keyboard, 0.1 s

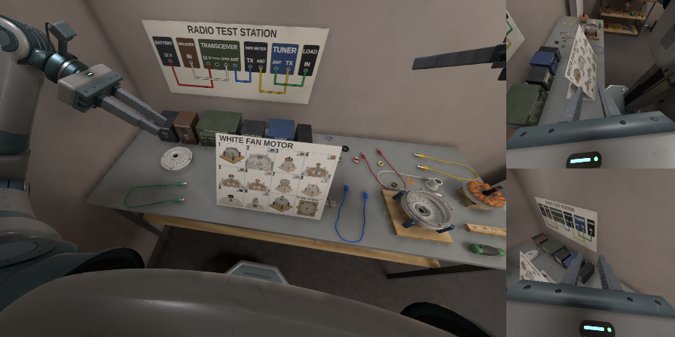R 413 178 443, -46 45 76, 88 16 44, 37. L -252 290 354, 74 67 -11, 1 -17 -98, 37. Base. Camera 662, 0 81 59, 100 0 0

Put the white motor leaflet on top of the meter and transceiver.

R> f16 w5 k1 q3 j1 L> a12 f14 s5 i1 j2
